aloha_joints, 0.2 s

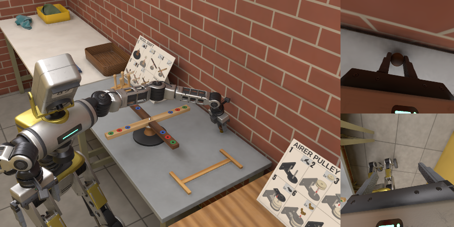R joints -9 122 34 115 -51 95 -140, 322 -297 285, 0 0 -100, 0 -100 0, 110. L joints 67 74 -71 48 73 -69 45, 416 717 26, 12 32 -94, 93 -37 0, 32. Torso joints 357. Base. Camera 1026 -633 1093, -48 68 -56, 81 58 1
[1.161, 1.294, -1.236, 0.840, 1.282, -1.197, 0.778, 0.29, -0.151, 2.137, 0.601, 2.013, -0.888, 1.658, -2.450, 1.00, 0.357, 0.000, 0.000, 0.000]

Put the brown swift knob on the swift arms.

[1.170, 1.298, -1.233, 0.846, 1.277, -1.209, 0.777, 0.01, -0.150, 2.136, 0.601, 2.014, -0.889, 1.658, -2.450, 1.00, 0.357, 0.000, 0.000, 0.000]
